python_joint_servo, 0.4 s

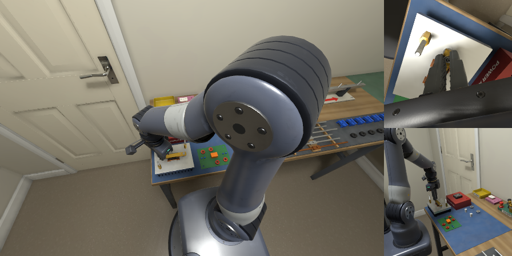R joints -41 17 110 0 54 89, 307 218 73, 0 0 -100, 73 68 0, 9. Torso joints 408. Base. Camera 13 142 624, 60 -10 -80, -17 -99 0
arm.servo_j([-0.724, 0.289, 1.913, -0.004, 0.936, 1.546])
arm.gripper.move(0.009)
torso.move(0.408)
base.move(0.000, 0.000, 0.000)

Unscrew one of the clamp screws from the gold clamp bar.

arm.servo_j([-0.723, 0.288, 1.912, -0.006, 0.938, 0.637])
arm.gripper.move(0.000)
